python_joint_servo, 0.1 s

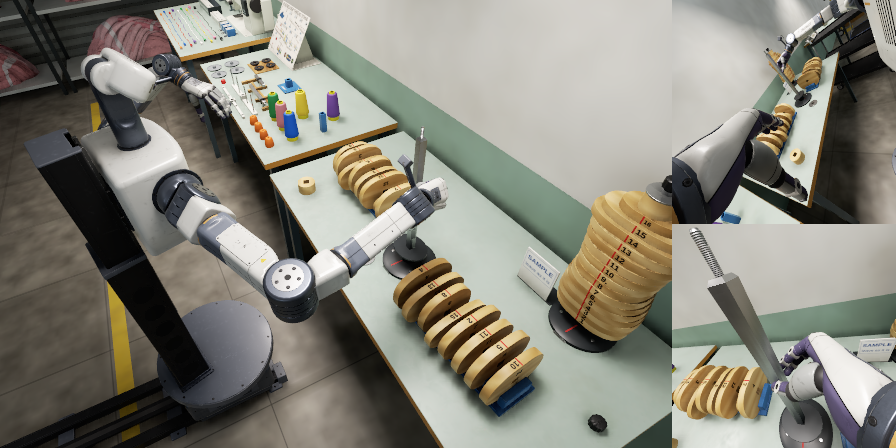R joints 43 86 -38 88 121 -40 25, 585 -470 304, 32 73 -61, 93 -37 4, 16, tips 15 29 126, 20 61 127, 4 61 126, -10 40 60, -21 39 55. L joints 6 69 26 130 121 -78 -26, 354 251 334, 12 -32 -94, -32 88 -34, 96, tips 15 12 123, 21 -106 124, 4 -106 125, -13 -107 122, -28 -104 102. Torso joints 594. Base. Camera -110 -998 998, 44 58 -69, 76 -65 -6
right.servo_j([0.746, 1.505, -0.660, 1.535, 2.115, -0.692, 0.428])
right.gripper.move(0.016)
right.move_thumb(0.015, 0.029, 0.126)
right.move_index(0.020, 0.061, 0.127)
right.move_middle(0.004, 0.061, 0.126)
right.move_ring(-0.010, 0.040, 0.060)
right.move_little(-0.021, 0.039, 0.055)
left.servo_j([0.113, 1.197, 0.457, 2.263, 2.114, -1.359, -0.449])
left.gripper.move(0.096)
left.move_thumb(0.015, 0.012, 0.123)
left.move_index(0.021, -0.106, 0.124)
left.move_middle(0.004, -0.106, 0.125)
left.move_ring(-0.013, -0.107, 0.122)
left.move_little(-0.028, -0.104, 0.102)
torso.move(0.594)
base.move(0.000, 0.000, 0.000)

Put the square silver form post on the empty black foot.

right.servo_j([0.745, 1.504, -0.662, 1.535, 2.112, -0.692, 0.428])
right.gripper.move(0.019)
right.move_thumb(0.015, 0.027, 0.126)
right.move_index(0.020, 0.063, 0.127)
right.move_middle(0.004, 0.063, 0.126)
right.move_ring(-0.010, 0.040, 0.061)
left.servo_j([0.114, 1.198, 0.455, 2.263, 2.114, -1.357, -0.449])
